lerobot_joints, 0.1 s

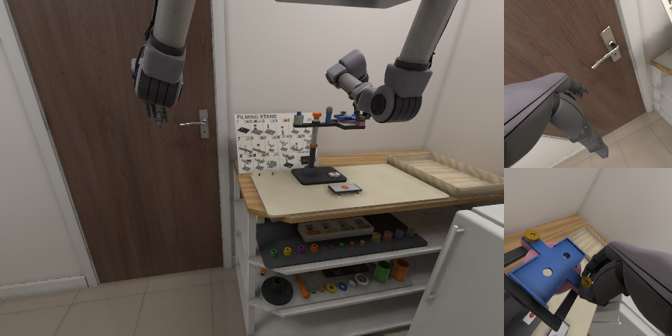R joints 9 1 100 -35 -99 72, 447 -381 302, 1 0 -100, 17 -99 0, 18, tips 15 29 124, 22 61 125, 5 61 125, -12 42 56, -28 40 51. L joints 21 21 79 22 -64 -4, 593 425 272, 0 0 -100, -100 0 0, 96, tips 15 12 123, 26 -105 124, 5 -106 125, -16 -106 122, -40 -102 103. Torso joints 788. Base. Camera -417 247 471, 91 -18 -38, -19 -98 1
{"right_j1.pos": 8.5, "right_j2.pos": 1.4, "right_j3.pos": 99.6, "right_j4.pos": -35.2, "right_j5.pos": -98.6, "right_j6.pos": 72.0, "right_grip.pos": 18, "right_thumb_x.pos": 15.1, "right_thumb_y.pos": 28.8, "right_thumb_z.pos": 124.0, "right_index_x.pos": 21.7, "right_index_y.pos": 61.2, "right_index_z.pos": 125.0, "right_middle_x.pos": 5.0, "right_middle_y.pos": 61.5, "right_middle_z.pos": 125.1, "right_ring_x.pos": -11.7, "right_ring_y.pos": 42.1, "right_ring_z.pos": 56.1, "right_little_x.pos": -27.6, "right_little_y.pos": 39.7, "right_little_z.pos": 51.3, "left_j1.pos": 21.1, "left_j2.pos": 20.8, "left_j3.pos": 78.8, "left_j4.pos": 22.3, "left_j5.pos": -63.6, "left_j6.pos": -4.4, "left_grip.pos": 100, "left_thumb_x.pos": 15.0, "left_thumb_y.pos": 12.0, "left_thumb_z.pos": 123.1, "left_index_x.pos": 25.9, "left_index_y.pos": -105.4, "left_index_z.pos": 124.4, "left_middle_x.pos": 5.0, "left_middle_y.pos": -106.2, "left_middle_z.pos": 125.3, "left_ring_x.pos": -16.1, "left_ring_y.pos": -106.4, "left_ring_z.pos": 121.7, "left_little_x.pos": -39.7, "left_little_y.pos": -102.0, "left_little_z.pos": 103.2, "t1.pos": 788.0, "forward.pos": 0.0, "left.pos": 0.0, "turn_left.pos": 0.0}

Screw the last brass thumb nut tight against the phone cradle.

{"right_j1.pos": 11.3, "right_j2.pos": 0.8, "right_j3.pos": 95.8, "right_j4.pos": -37.5, "right_j5.pos": -103.5, "right_j6.pos": 79.5, "right_grip.pos": 3, "right_thumb_x.pos": 16.3, "right_thumb_y.pos": 42.1, "right_thumb_z.pos": 120.1, "right_index_x.pos": 20.7, "right_index_y.pos": 55.1, "right_index_z.pos": 122.9, "right_middle_x.pos": 5.0, "right_middle_y.pos": 54.7, "right_middle_z.pos": 122.4, "right_ring_x.pos": -11.5, "right_ring_y.pos": 41.7, "right_ring_z.pos": 56.3, "right_little_x.pos": -27.4, "right_little_y.pos": 39.8, "right_little_z.pos": 51.2, "left_j1.pos": 21.1, "left_j2.pos": 20.8, "left_j3.pos": 78.8, "left_j4.pos": 22.4, "left_j5.pos": -63.7, "left_j6.pos": -4.4, "left_grip.pos": 100, "left_thumb_x.pos": 15.0, "left_thumb_y.pos": 12.0, "left_thumb_z.pos": 123.1, "left_index_x.pos": 25.9, "left_index_y.pos": -105.4, "left_index_z.pos": 124.4, "left_middle_x.pos": 5.0, "left_middle_y.pos": -106.2, "left_middle_z.pos": 125.3, "left_ring_x.pos": -16.1, "left_ring_y.pos": -106.4, "left_ring_z.pos": 121.7, "left_little_x.pos": -39.7, "left_little_y.pos": -102.0, "left_little_z.pos": 103.2, "t1.pos": 788.0, "forward.pos": 0.0, "left.pos": 0.0, "turn_left.pos": 0.0}
